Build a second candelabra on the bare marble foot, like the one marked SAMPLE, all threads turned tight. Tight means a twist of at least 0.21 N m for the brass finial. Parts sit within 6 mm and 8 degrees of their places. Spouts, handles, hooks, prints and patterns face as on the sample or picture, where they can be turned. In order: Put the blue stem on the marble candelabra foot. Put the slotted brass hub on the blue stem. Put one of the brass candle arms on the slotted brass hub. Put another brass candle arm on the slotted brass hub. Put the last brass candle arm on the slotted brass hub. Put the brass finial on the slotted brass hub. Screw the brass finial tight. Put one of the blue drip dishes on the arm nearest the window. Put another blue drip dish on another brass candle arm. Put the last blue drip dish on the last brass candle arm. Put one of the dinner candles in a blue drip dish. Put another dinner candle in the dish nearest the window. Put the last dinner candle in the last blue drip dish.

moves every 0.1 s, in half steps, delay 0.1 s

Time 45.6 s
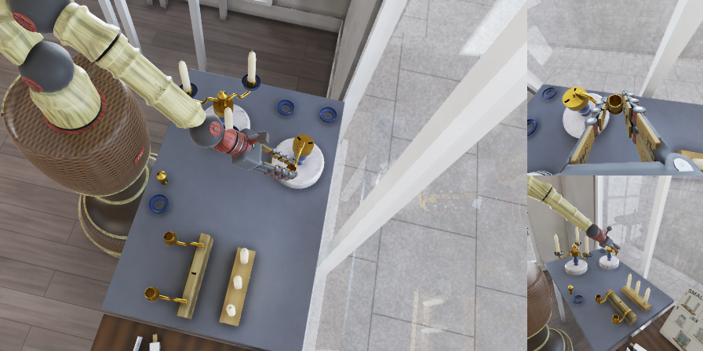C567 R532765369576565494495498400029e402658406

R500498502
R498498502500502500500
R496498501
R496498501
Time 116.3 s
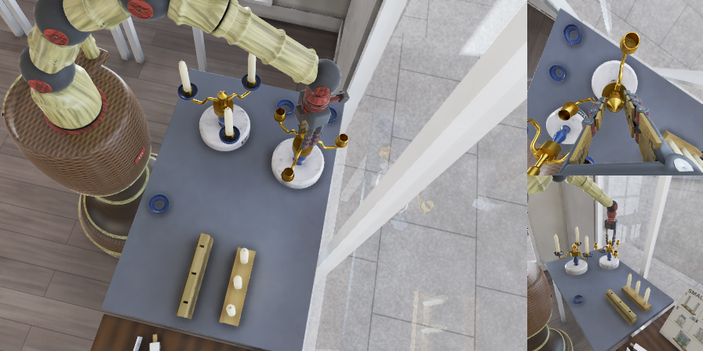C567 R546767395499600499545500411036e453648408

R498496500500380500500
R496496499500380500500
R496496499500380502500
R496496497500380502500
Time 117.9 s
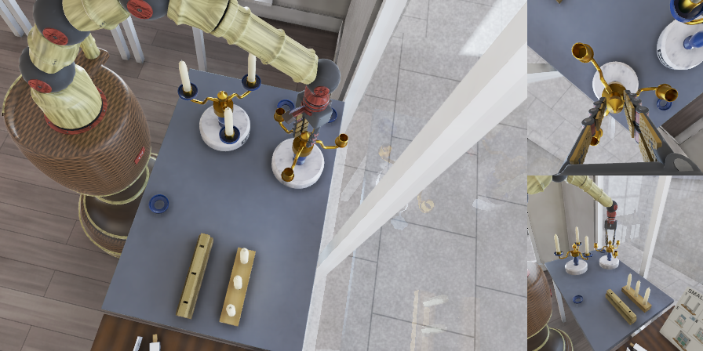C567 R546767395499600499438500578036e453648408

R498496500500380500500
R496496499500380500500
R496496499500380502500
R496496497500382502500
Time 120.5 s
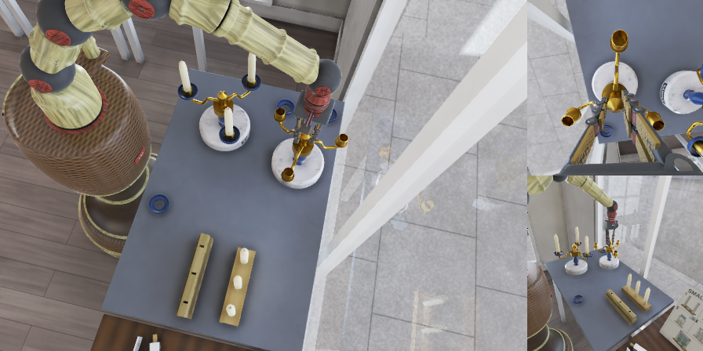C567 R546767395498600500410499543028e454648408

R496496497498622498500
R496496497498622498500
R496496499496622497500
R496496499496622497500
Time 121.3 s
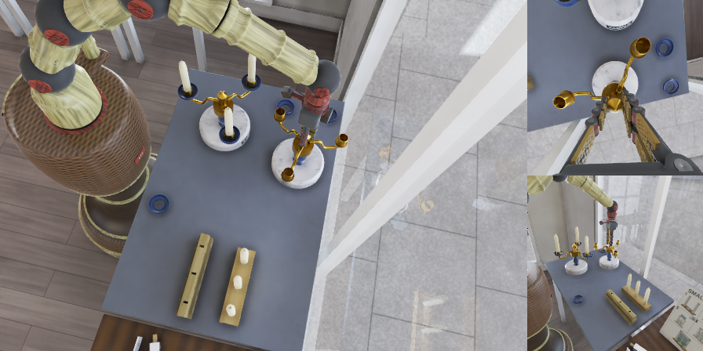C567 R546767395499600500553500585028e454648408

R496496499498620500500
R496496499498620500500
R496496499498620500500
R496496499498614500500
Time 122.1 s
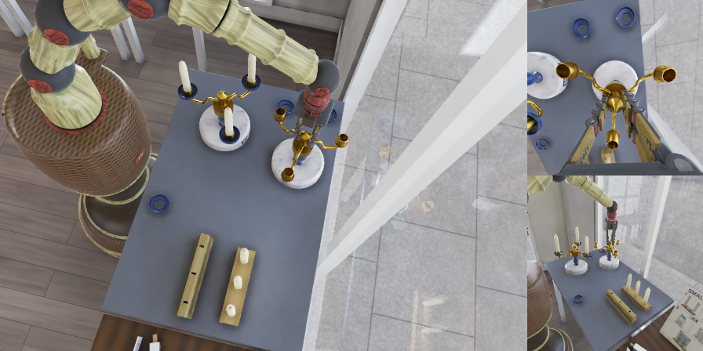C567 R546767395499600500592501462028e453648408

R496496499500540500500
R496496497500544500500
R496496497498570498500
R496496497498598498510
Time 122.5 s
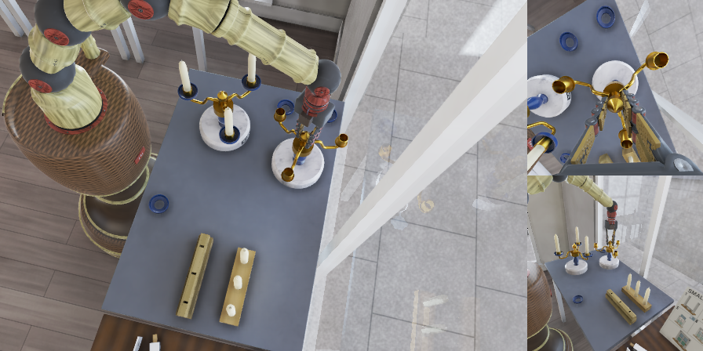C567 R546767395499600500576501435028e453648408

R496496499498616498508
R496496497498612498500
R496496497498574498500
hold
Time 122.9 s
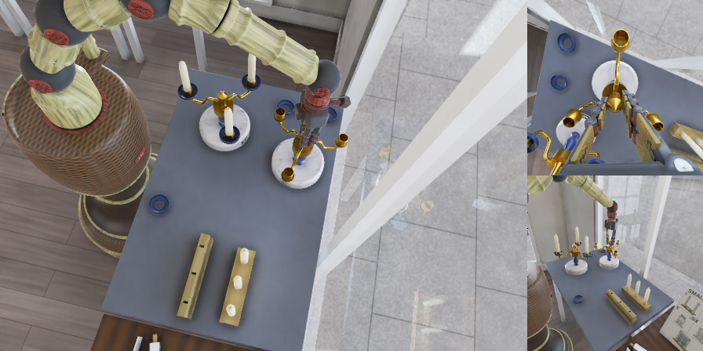C567 R546767395499600500512500401032e453648408

Re516504499
hold
R498498500500498500500
R498496500500490500500
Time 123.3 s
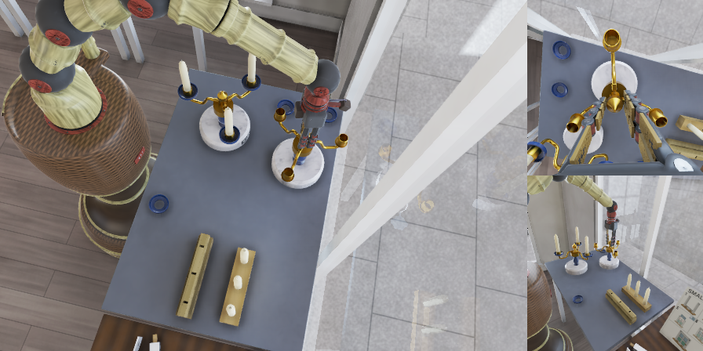C567 R546767395499600499506499400036e454648408

R496496499500454500500
R496496499500412500500
R498496500500388500500
R498496500500382500500
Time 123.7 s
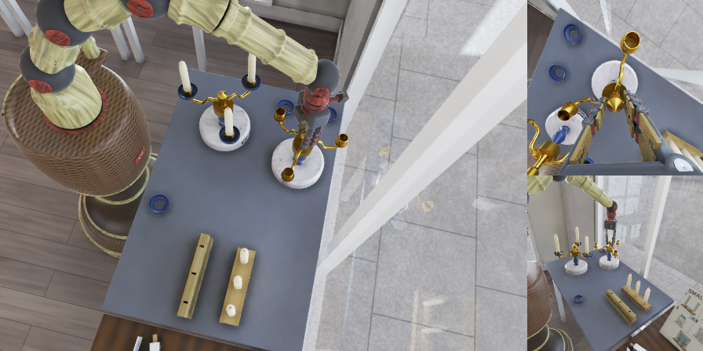C567 R546767395499600499545500411036e454648408

R498496500500380502500
R496496499500380502500
R496496499500380502500
R496496497502380500500
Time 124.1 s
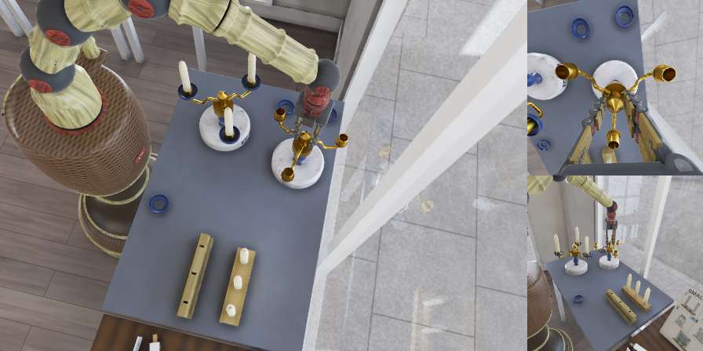C567 R546767395499600499596501473036e454648408

R496496497502380500500
R498496498500380500500
R498496500500380502500
R498496502500380502500
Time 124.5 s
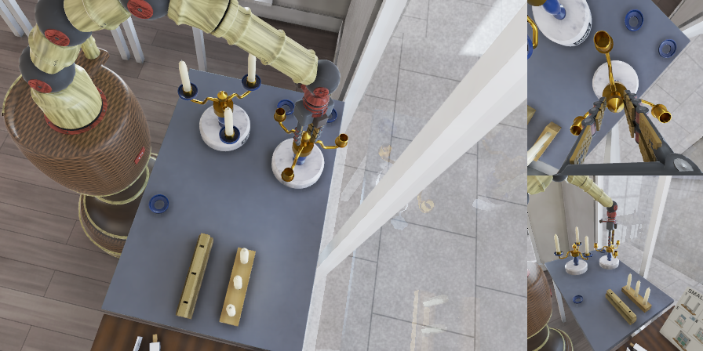C567 R546767395500600499584501554036e453648408

R496496499500380500500
R496496499500380500500
R496496497500382500500
R498496500500382502500
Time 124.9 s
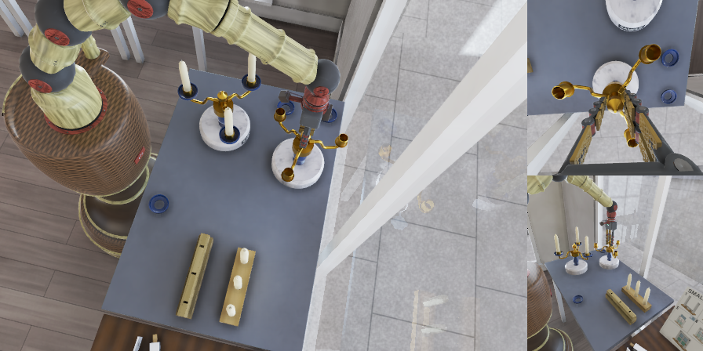C567 R546767395499600499516501599036e453648408

R498498500500380502500
R498496500500380502500
R496496499500380500500
R496496499500380500500
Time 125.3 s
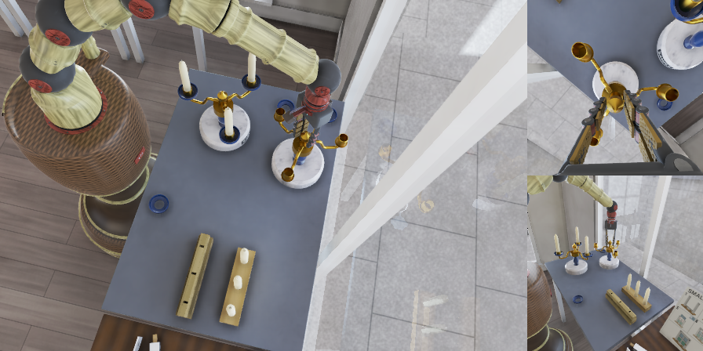C567 R546767395499600499438500578036e454648408

R496496499500380500500
R496496497500380502500
R496496497500380502500
R496498499500380502500
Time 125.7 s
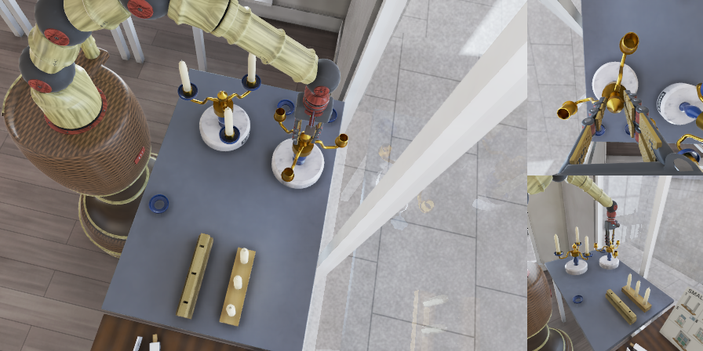C567 R546767395499600499400499506036e454648408

R498496500502380500500
R498496500502380500485
R496496499500382500500
R496498499500388500500
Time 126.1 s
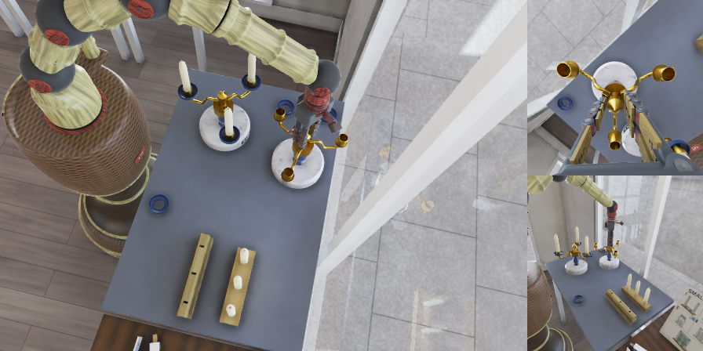C567 R546767395499600500429499430036e454648408

R496496499500426500500
hold
hold
R496496497500500500500
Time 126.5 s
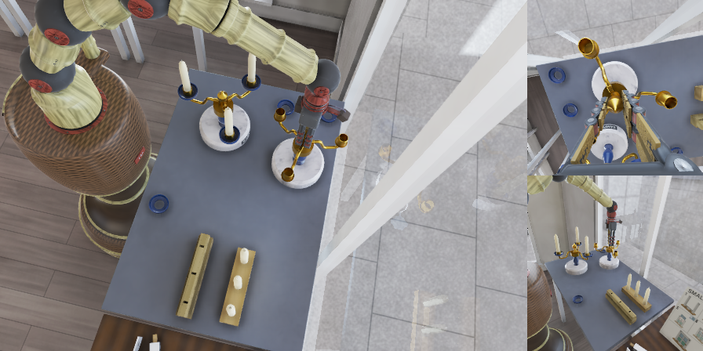C567 R546767395499600499464499407028e453648408

hold
R496496499500500500490
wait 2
R496496497500548500500
R496496497500594500500
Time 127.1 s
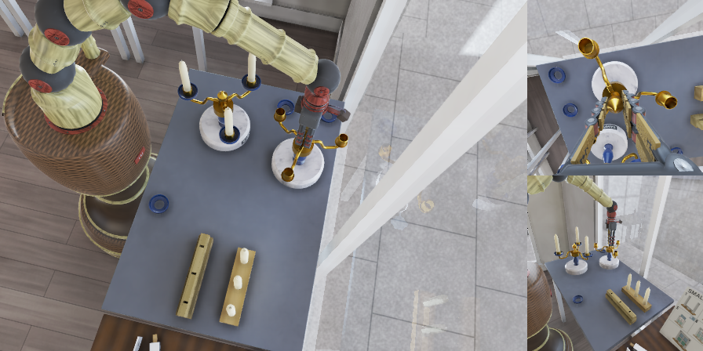C567 R546767395499600499463499407028e453648408

R496496497500618498500
R496496497500620498500
R496496499500620498500
R496496499500620498500
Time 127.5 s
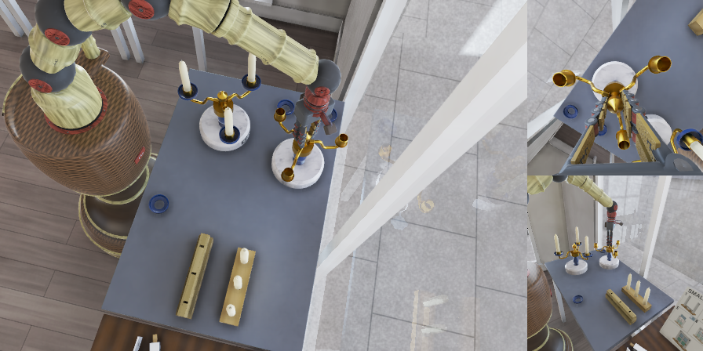C567 R546767395499600500407499463028e454648408

R496496499498620498500
R496496499498620498500
R496496499498620498500
R496496499498620498500
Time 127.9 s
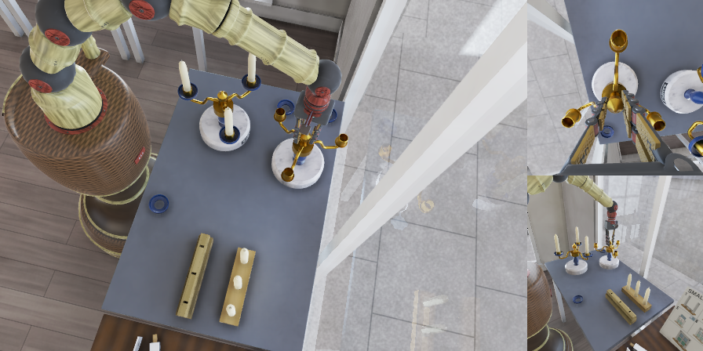C567 R546767395498600500410499544028e454648408

R496496499498620498500
R496496499498620498500
R496496499498620498500
R496496499496620497500
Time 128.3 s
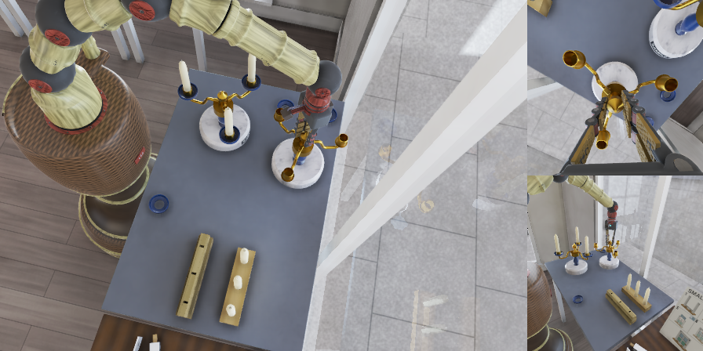C567 R546767395498600500473499596028e454649408

R496496499496620497500
R496496499496618497500
R496496499498618500500
R496496499498620500500
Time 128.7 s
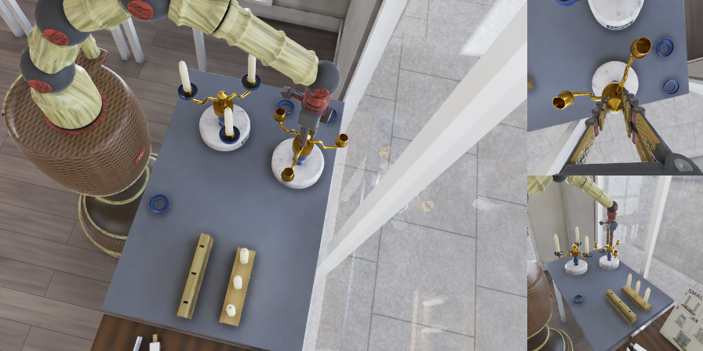C567 R546767395499600500553500585028e453648408

R496496499498622500500
R496496499500458500500
hold
hold
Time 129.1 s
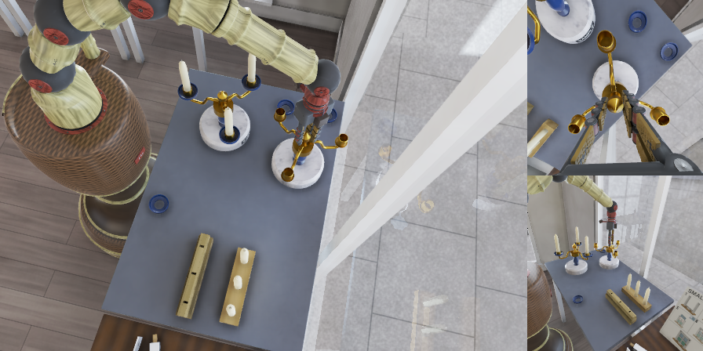C567 R546767395499600499580501560028e453648408

R496496499502470500500
hold
R496498499502508500500
R496498499502520500500
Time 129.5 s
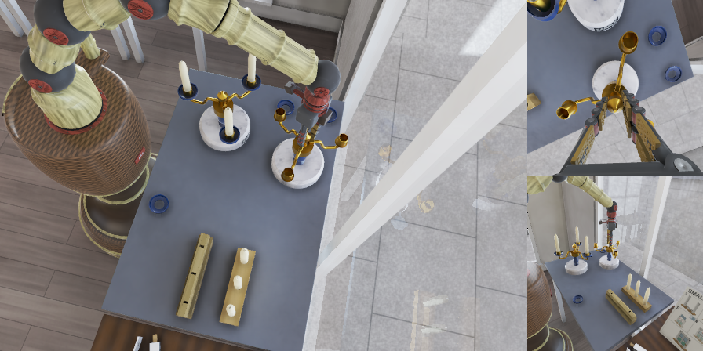C567 R546767395499600500563501578028e453648408

R496500499502532500500
R496500499502536500500
R496502499500530500500
hold
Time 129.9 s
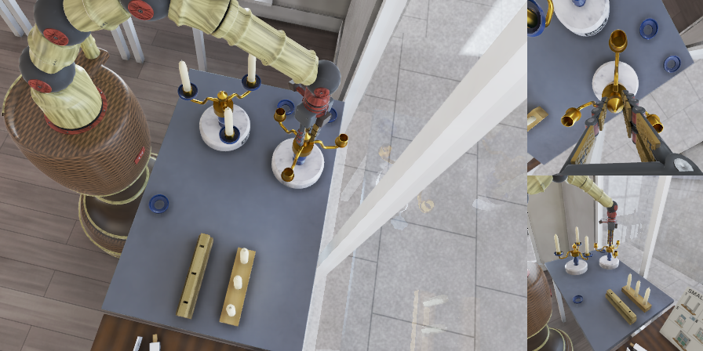C567 R546767395499600500577501564028e454649408

hold
hold
R498496500500500500500
hold
hold
hold
R498496500500500500518
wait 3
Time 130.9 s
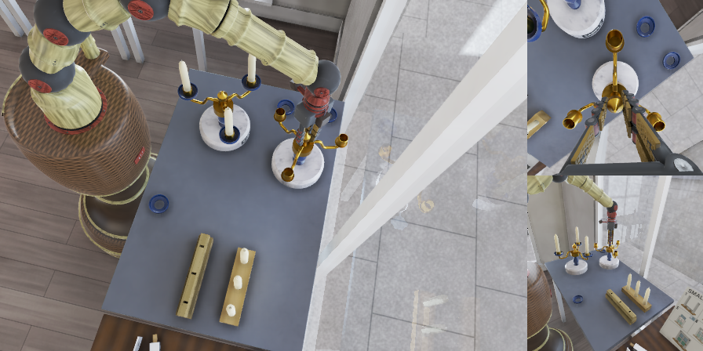C567 R546767395499600500579501562028e454649408

hold
hold
hold
hold
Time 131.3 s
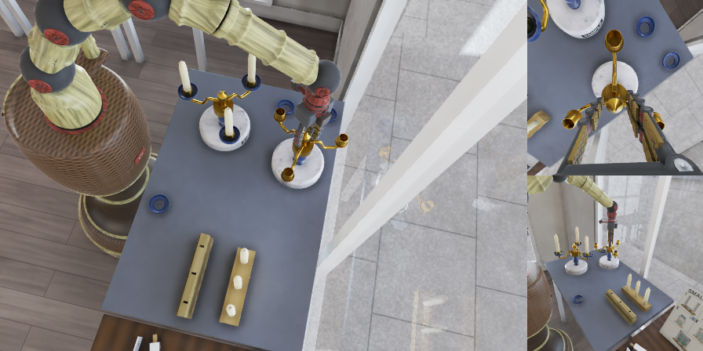C567 R546767395499600500579501562046e454649408

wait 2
R496482499500504500500
R496464499
R498438502502506498500
R501426506506510499500
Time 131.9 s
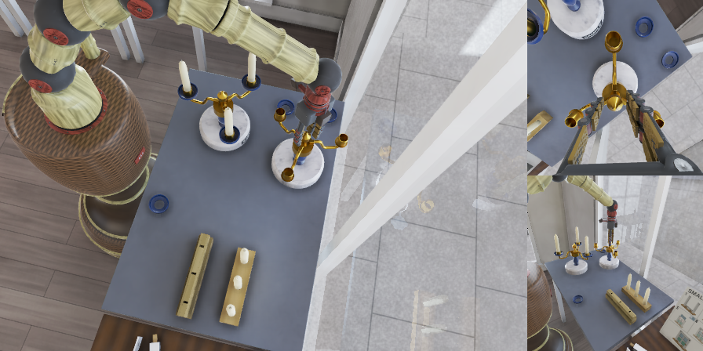C567 R546765395499600500580501560046e453647408

R515426525510520500500
R532442547514528501540
R544468566516532501540
R550490575518534502540
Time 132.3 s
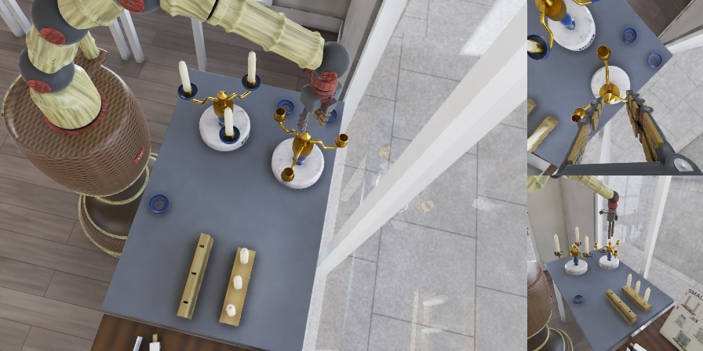C567 R550751400500600506587497550046e451645409

R550516577520536502540
R547534574520536502540
R541552569520536502538
R540564565520536502500
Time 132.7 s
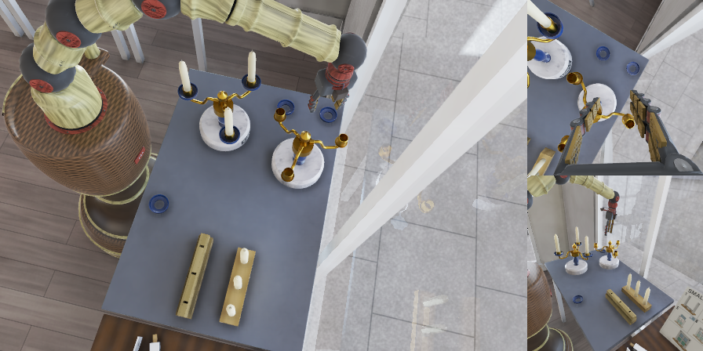C567 R560754416500598518596495527066e459652411

R536578558520536502500
R532588553520536502500
R528594546520536500500
R524600541518536500500
